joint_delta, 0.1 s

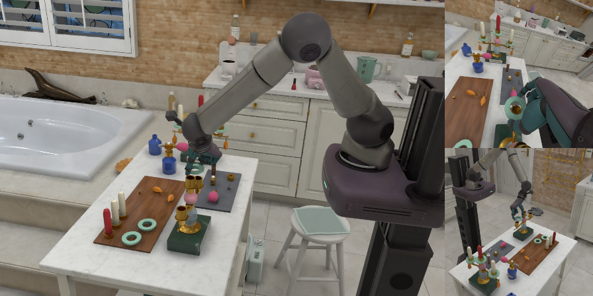R joints -40 48 -36 101 -19 48 148, 527 -38 1029, 31 -15 -94, -42 -91 0, 36, tips 15 10 124, 15 78 125, 6 45 62, -10 42 56, -22 41 51. Torso joints 821. Base. Camera 311 981 1602, 12 -89 -44, -99 -15 4

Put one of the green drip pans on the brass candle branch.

R497507505515496485517485t500512499i501487498m500500500r500500500l500500500
